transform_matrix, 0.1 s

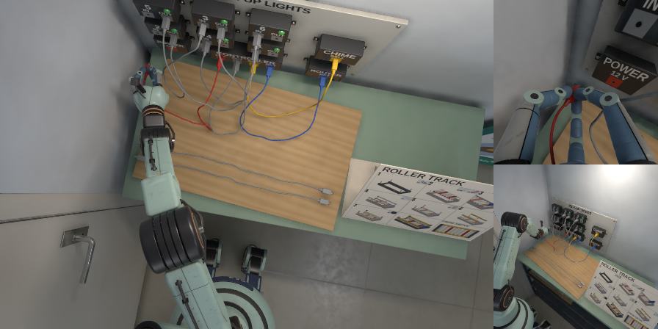R 650 347 980, 84 34 -42, 23 -93 -30, 6, tips 0 -15 145, 5 2 143, -10 8 145. Base. Camera 347 27 2015, 8 -1 -100, 17 -98 2
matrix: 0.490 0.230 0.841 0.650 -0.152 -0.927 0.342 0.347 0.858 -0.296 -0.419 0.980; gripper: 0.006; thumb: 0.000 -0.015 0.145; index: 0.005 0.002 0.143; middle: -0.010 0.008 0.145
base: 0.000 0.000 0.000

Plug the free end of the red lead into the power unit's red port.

matrix: 0.488 0.231 0.842 0.678 -0.153 -0.927 0.343 0.336 0.859 -0.296 -0.417 0.980; gripper: 0.000; thumb: -0.001 0.002 0.135; index: 0.005 0.001 0.143; middle: 0.004 -0.013 0.130
